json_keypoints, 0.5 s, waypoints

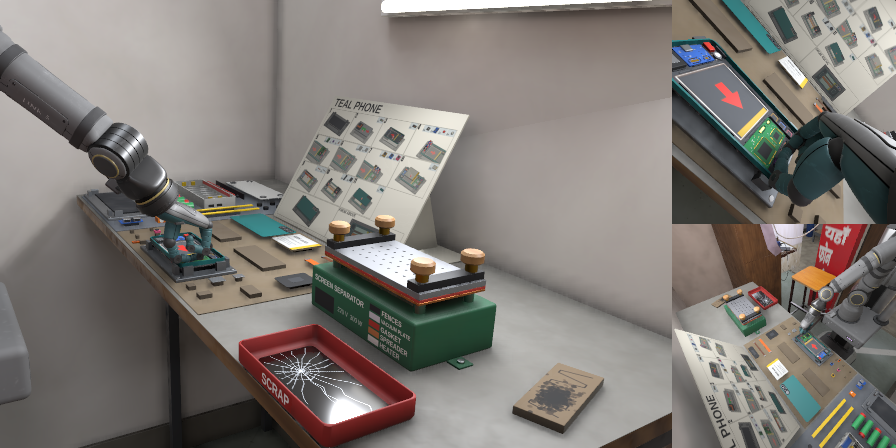R 422 -43 19, 0 0 -100, 100 -1 0, 0, tips 14 34 89, 16 42 90, 6 36 54. Base. Camera 98 -946 353, 53 80 -26, 84 -54 4
{"arm": {"points": [422.3, -43.0, 139.3, 411.7, -43.0, 19.4, 431.7, -43.2, 19.3], "thumb": [14.4, 33.9, 89.4], "index": [16.3, 41.8, 90.2], "middle": [5.7, 36.4, 54.4]}, "base": [0.0, 0.0, 0.000]}

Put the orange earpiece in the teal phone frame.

{"arm": {"points": [421.4, -48.8, 148.6, 411.1, -49.0, 28.6, 431.1, -49.1, 28.6], "thumb": [16.9, 48.1, 81.3], "index": [19.3, 28.5, 81.5], "middle": [5.7, 36.8, 53.2]}, "base": [0.0, -0.2, 0.000]}
